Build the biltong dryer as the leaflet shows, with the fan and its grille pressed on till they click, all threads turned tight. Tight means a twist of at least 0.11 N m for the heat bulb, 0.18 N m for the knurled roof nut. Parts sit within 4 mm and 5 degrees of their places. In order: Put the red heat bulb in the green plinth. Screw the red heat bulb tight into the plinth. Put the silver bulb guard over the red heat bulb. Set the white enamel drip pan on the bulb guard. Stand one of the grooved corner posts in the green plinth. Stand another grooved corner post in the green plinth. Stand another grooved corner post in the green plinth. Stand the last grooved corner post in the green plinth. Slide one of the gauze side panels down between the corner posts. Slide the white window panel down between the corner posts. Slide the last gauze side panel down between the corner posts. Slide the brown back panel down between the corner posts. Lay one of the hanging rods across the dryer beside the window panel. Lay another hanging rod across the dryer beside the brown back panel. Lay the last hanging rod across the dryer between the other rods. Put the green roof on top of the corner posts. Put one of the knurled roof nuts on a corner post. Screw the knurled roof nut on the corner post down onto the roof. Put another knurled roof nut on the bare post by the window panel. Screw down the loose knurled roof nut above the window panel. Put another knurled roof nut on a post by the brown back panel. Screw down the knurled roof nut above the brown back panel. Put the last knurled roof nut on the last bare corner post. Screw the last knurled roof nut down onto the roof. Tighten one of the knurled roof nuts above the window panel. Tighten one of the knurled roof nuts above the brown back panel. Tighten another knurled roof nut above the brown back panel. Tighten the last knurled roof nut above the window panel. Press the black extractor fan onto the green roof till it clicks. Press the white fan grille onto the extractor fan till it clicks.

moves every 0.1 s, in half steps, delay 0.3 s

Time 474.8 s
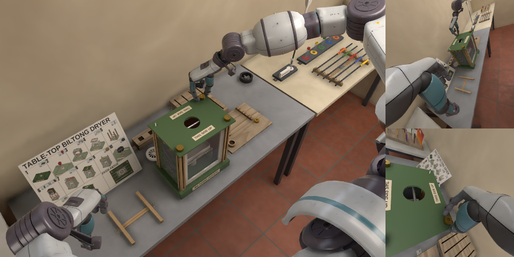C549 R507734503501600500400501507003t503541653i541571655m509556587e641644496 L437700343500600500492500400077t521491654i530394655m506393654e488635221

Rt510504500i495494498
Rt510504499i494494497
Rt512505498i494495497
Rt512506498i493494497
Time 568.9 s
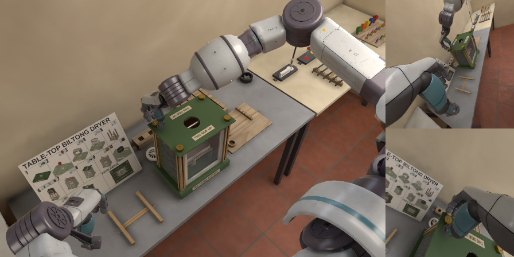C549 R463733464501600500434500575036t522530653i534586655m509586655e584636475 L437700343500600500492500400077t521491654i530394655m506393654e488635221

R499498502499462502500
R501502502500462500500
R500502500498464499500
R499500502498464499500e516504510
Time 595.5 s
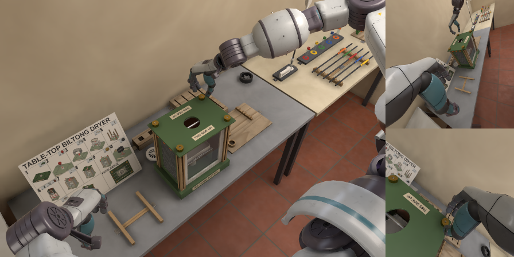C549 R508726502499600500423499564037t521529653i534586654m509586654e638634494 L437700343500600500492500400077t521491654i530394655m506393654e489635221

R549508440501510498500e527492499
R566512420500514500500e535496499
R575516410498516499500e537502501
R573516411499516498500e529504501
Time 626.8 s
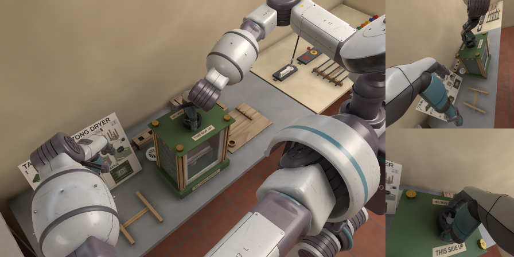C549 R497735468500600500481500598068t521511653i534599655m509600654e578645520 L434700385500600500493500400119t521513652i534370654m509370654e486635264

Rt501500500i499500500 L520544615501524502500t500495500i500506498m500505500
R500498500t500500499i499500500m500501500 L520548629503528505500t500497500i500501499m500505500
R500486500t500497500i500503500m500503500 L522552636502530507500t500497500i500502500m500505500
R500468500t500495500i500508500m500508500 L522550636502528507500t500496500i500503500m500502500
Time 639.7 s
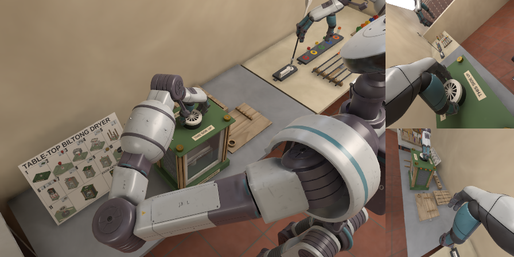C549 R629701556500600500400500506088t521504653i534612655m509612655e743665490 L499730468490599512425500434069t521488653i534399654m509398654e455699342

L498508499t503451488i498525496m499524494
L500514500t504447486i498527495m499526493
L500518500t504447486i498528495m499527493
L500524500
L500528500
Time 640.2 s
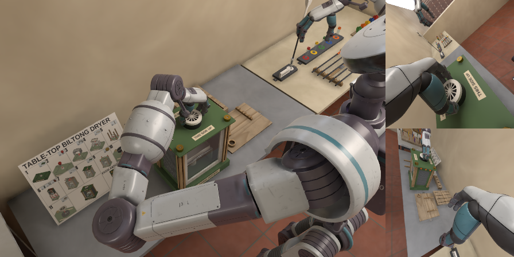C549 R629701556500600500400500506088t521504653i534612655m509612655e743665490 L499731468490599512425500434068t521487653i534399654m509399654e455699341

L498530501
L498532501
L498534501
L498534501
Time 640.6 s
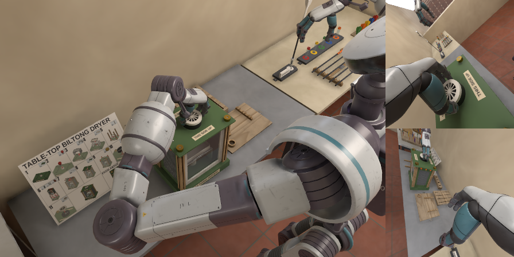C549 R629701555500600500400500506088t521504653i534612655m509612655e743665490 L499731468489599513425501434067t520487653i535401654m508399654e455700341

L498534501
hold
hold
hold
L496534501
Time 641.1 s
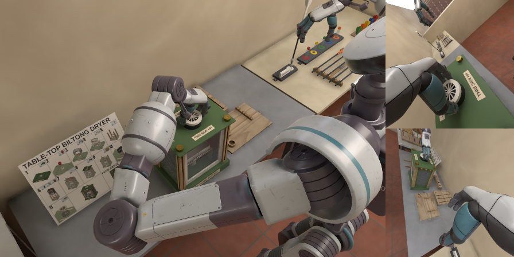C549 R630701555500600500400500506088t521504653i534612655m509612655e743665490 L499731468489599513425500434067t519488653i535401654m507400653e455700341

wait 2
L497512503
L496516501
L498514501
L498508499
L498508501
L498508501
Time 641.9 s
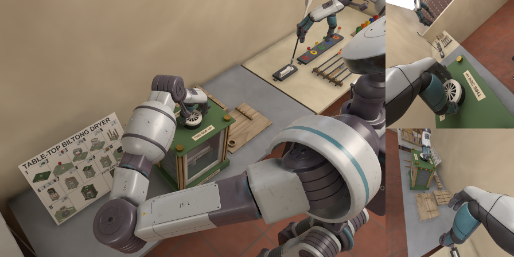C549 R629701555500600500400500506088t521504653i534612655m509612655e743665490 L499731468489599512425500434067t520488653i535401654m508400653e455700341

hold
hold
L499500502500500500500
hold
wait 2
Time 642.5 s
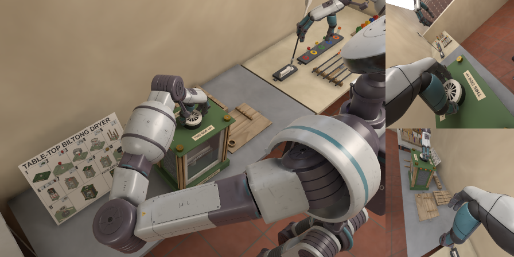C549 R629700556499600500400499506088t521504653i534612655m509612655e743665490 L499731468490599512425500434067t520488653i535401654m508400654e455700341

L500500500
hold
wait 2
R500502500 Lt504448488i496524496m500524494
Lt502474497i498512499m500512498
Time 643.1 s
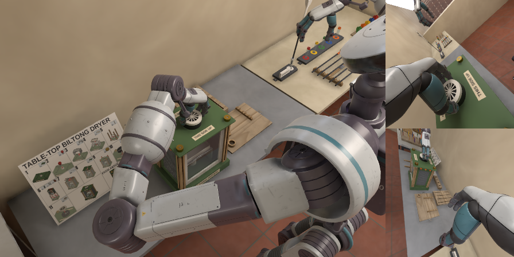C549 R629700556499600500400499506088t521504653i534612655m509612655e743665490 L499731468490599512425500434067t521488653i535401654m508400654e455700341

Lt500501500i501500500m500501500
Li501500500m500499500
Li500499500
Lt500499500
Lt500500499i499499500m500499500
Lt500504500i500495500m500495500
Lt500506500i499491500m500490500
Lt500507500i498489500m501488500
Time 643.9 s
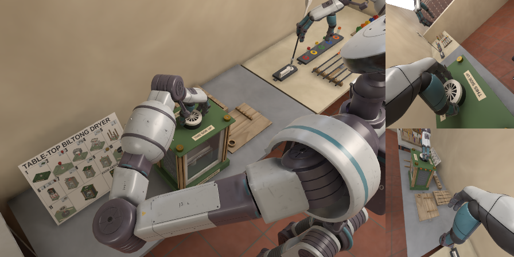C549 R629700556500600500400500506088t521504653i534612655m509612655e743665490 L499731468490599512425500434072t521491653i536399655m508397654e455700341

Lt500503500i498494500m501493500
Lt501500500i499498500m501498500
Lm500502500
L500494500
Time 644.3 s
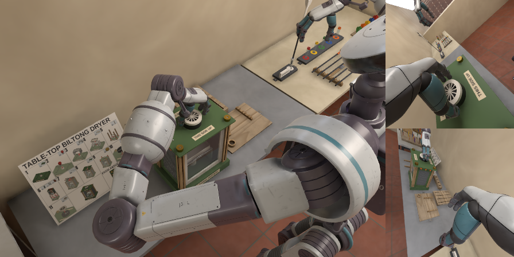C549 R629700556500600500400500506088t521504653i534612655m509612655e743665490 L499731468490599512425500434089t521497653i534389655m508386654e455700341

L498484499t500499500m500502500
L498464501
L498444501498500499500
L495440495
L491456487498498499500
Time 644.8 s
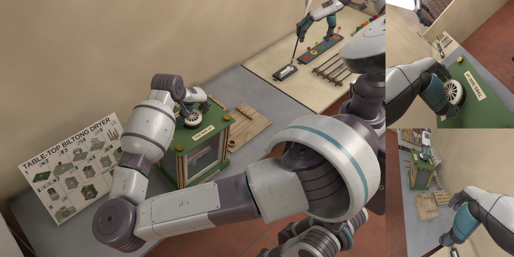C549 R629701556500600500400500506088t521504653i534612655m509612655e743665490 L499729468490599512425500434088t522496653i534388655m509387654e454699342

L475474469499492498500
L459482450499486496500
L441484427499480496500
L427482409497476495500
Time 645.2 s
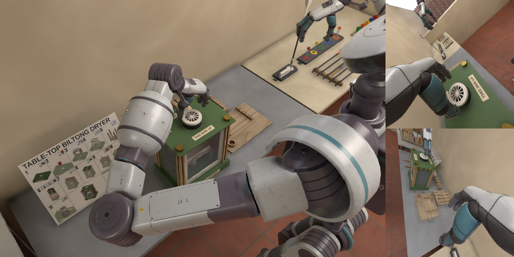C549 R629701556500600500400500506088t521504653i534612655m509612655e743665490 L498719467489599511425500434088t522496653i534388655m509388654e453695343

L419480398497472495500
L417480398497472495500e523426363
L415480397497472495500
L413478397495472495500
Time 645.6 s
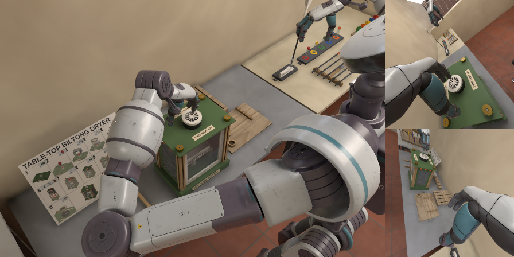C549 R629701556499600500400499506088t521504653i534612655m509612655e743665490 L487715454491599509434501425088t522496653i534388655m509388654e454689325

L416480395496472493500
L416480395497472495500
L414478395497470495500
L416478395495470495500
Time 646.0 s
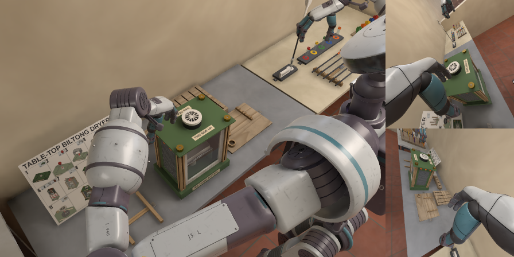C549 R629701556499600500400499506088t521504653i534612655m509612655e743665490 L470711432493600506450502413088t522496653i534388655m509388654e460673298

L416480395495472495500
L415480397497472495500
L419482405497474495500e555432448
L429482415497476497500e546454460
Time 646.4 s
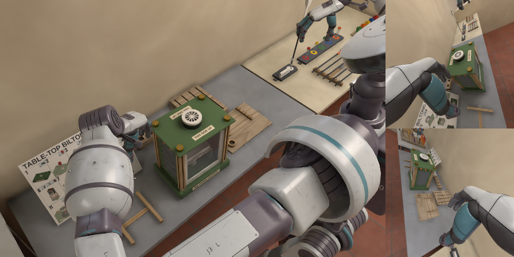C549 R629700556499600500400499506088t521504653i534612655m509612655e743665490 L454706411496600503469502405088t522496653i534388655m509388654e471653277

L447488434497482497500
L463490453498488499500
L480496474498494499500
hold
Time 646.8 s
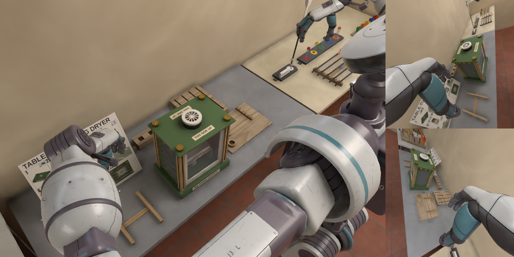C549 R629701556500600500400500506088t521504653i534612655m509612655e743665490 L438703392500600501487501401088t522496653i534388655m509388654e482638267

hold
hold
hold
hold
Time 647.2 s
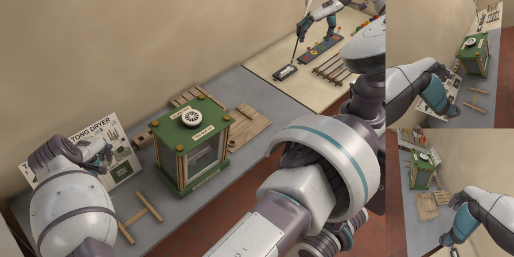C549 R629701556500600500400500506088t521504653i534612655m509612655e743665490 L433701385500600500493500400088t522496653i534388655m509388654e485635264

hold
hold
hold
hold
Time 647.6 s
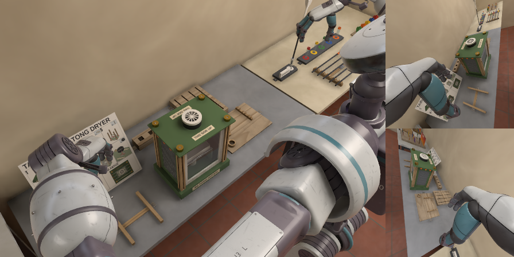C549 R629701556500600500400500506088t521504653i534612655m509612655e743665490 L433701385500600500493500400088t522496653i534388655m509388654e485635264

hold
hold
hold
hold
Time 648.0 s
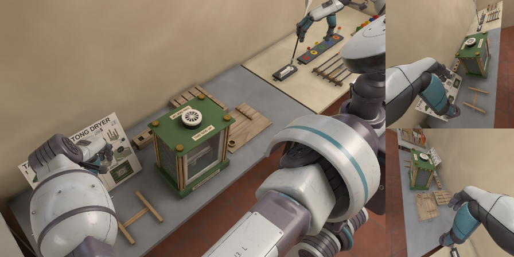C549 R629701556500600500400500506088t521504653i534612655m509612655e743665490 L433701385500600500493500400088t522496653i534388655m509388654e485635264

done
